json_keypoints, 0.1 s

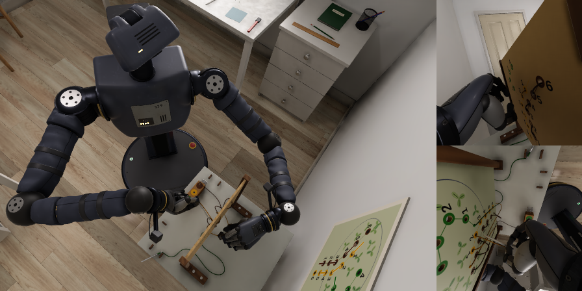R 444 88 937, -2 98 -22, 0 -22 -98, 0, tips 17 37 106, 19 51 108, 6 44 65, -10 43 57, -22 41 52. L 558 127 936, -15 -78 -61, -36 62 -70, 7, tips 17 -31 106, 18 -63 107, 6 -43 74, -10 -40 66, -21 -39 60. Base. Camera 645 14 1791, -40 20 -89, 28 96 9
{"right": {"points": [446.7, -29.0, 963.2, 444.2, 90.3, 946.7, 444.2, 85.9, 927.2], "thumb": [17.4, 37.2, 106.4], "index": [19.1, 51.4, 108.2], "middle": [6.4, 44.1, 64.8], "ring": [-10.0, 42.6, 57.2], "little": [-21.8, 41.4, 51.7]}, "left": {"points": [576.0, 220.4, 1009.3, 553.3, 135.8, 926.1, 563.1, 118.8, 945.2], "thumb": [17.5, -30.8, 106.1], "index": [17.8, -63.0, 107.4], "middle": [6.4, -43.2, 74.0], "ring": [-9.8, -40.1, 66.1], "little": [-21.2, -38.7, 59.8]}, "base": [0.0, 0.0, 0.000]}

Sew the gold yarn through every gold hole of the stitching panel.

{"right": {"points": [449.4, -38.4, 946.2, 446.5, 80.9, 929.9, 446.5, 76.5, 910.2], "thumb": [17.4, 41.2, 104.7], "index": [20.0, 46.9, 105.4], "middle": [6.4, 44.1, 64.7], "ring": [-10.3, 42.0, 57.5], "little": [-21.3, 41.0, 51.9]}, "left": {"points": [588.2, 210.9, 992.1, 559.8, 128.2, 908.8, 568.5, 110.4, 928.1], "thumb": [17.5, -30.3, 106.1], "index": [17.6, -62.9, 107.3], "middle": [6.4, -43.3, 74.2], "ring": [-9.8, -40.2, 65.9], "little": [-20.5, -38.8, 59.1]}}
